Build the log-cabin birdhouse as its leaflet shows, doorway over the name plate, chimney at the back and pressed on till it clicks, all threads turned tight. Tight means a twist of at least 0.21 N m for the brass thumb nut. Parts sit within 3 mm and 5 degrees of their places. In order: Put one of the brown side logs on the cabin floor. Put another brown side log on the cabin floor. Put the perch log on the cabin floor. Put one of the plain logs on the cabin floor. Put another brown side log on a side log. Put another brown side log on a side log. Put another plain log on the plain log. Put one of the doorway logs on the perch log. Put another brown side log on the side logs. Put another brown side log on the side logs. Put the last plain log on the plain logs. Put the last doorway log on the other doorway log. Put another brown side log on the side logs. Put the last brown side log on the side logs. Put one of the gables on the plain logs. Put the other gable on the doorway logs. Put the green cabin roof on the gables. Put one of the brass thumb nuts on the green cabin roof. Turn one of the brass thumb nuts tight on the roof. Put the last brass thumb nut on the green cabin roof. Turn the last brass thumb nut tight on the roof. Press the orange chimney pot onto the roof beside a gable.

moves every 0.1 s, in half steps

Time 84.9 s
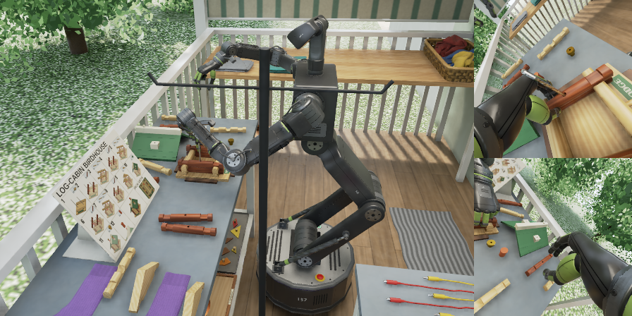C531 R455669703477597490411476461036t515521625i524572625m507573625r490541566l479539560e551650754 L453713630500600498481498402018t515469624i524436625m506436625r490457556l478459551e495689558

Lt502476491
Li498512496
hold
L502500499t501482494i499509497m500509496
Lt500494498i500503499m500503499
Lt500501500i500499500m500499500
Lt500503500i500497500m500497500
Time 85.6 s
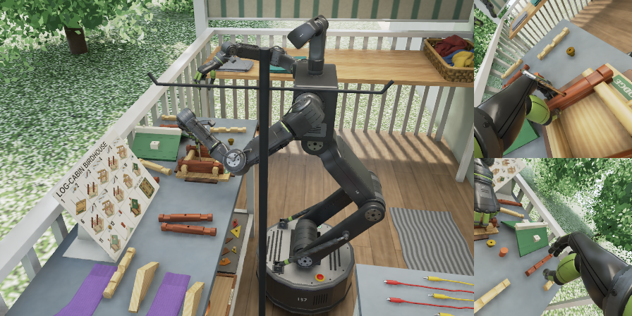C531 R455669703477597490411476461036t515521625i524572625m507573625r490541566l479539560e551650754 L453713630500600498481498402021t515472624i524435625m506435625r490457556l478459551e495689558

Lt500504500i500495500m500495500
Lt500508500i500492500m500492500r500502503l500500503
Lt500506500i500494500m500494500r500501503l500501503
Li500497500m500497500r500502506l501502506
L500494497r500501503l500501504
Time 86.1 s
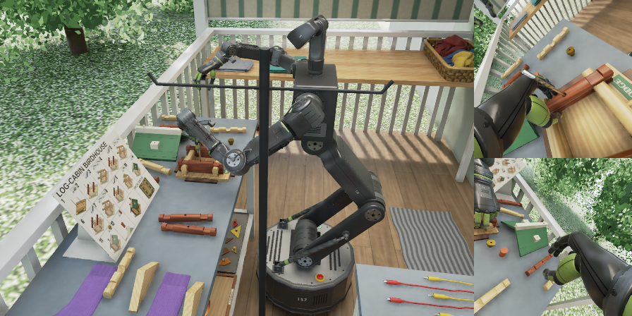C531 R455669703478597490411476461036t515521625i524572625m507573625r490541566l479539560e551650754 L453713630500600498481498402036t514479624i524427625m506427625r490459561l478460556e495689558

L500474497499500498500
L499452498r500500502l500500502
L499430498
L500416497r500500502e477456504
L502404499r500500502l501500501
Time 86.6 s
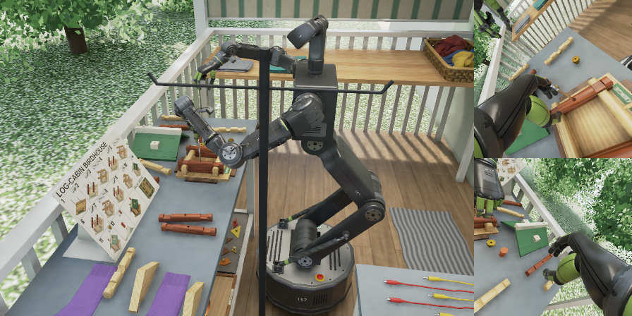C531 R455669703477597490411476461036t515521625i524572625m507573625r490541566l479539560e551650754 L452697629501600497481497402036t514479624i524427625m506427625r490459563l478460558e490682559

L503396497r500500502
L503394497
L502396499r500501501e476432512
L502394499r500501501l500501501e477416504
L500398497500498500500e482410497
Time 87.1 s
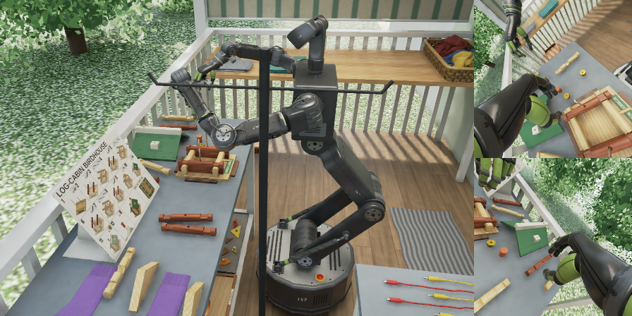C531 R455669703478597490411476461036t515521625i524572625m507573625r490541566l479539560e551650754 L452668630501600497481497402036t514479624i524427625m506427625r490460566l479461560e484664562

L497420497497490497500e488430505
L492450496494482492500e493454514
L486482499492476491500e496476514
L483508501489472491500e499490508
L483522499488468489500
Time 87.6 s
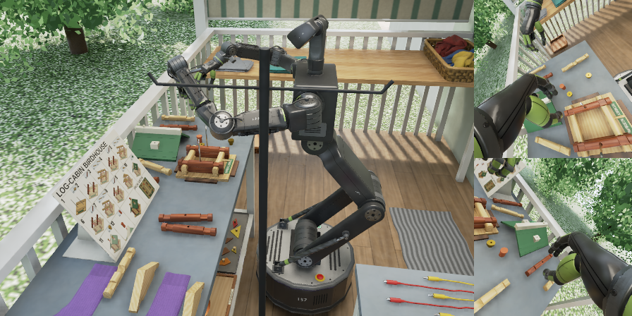C531 R455669703478597490411476461036t515521625i524572625m507573625r490541566l479539560e551650754 L449661630510599490501490400036t514479624i524427625m506427625r490460566l479461560e482652563

L483524499488466489500
L483524499489468491500
L485526497488468492500
L483526496488468492500
L483526496489468493500
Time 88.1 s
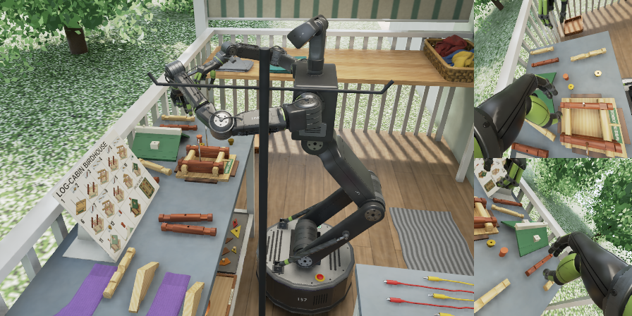C531 R455669703477597490411476461036t515521625i524572625m507573625r490541566l479539560e551650754 L444668629524596485530478407036t514479624i524427625m506427625r490460566l479461560e482653565

L485526497489466493500
L485526497489466493500
L483524496489468493500
L483524496491466495500
L483526496491466495500
